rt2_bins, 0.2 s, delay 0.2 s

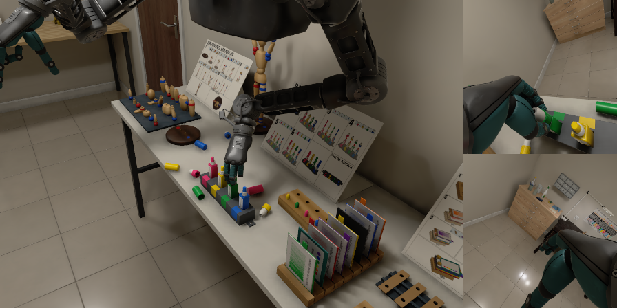R 511 -141 1302, 0 0 -100, 100 0 0, 96, tips 15 -12 123, 23 106 124, 6 106 125, -10 40 66. L 69 48 915, 0 1 -100, -85 -53 -1, 20, tips 15 -29 125, 24 -64 126, 6 -63 125, -10 -40 65. Base. Camera 683 706 1585, -57 -62 -54, -74 67 1

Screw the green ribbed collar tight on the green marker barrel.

0 128 128 128 128 128 128 0 128 128 128 128 128 128 128 128 128 128 128 128 127 129 128 129 128 49 247 128 128 128 127 129 128 128 129 127 128 128 127 128 128 128
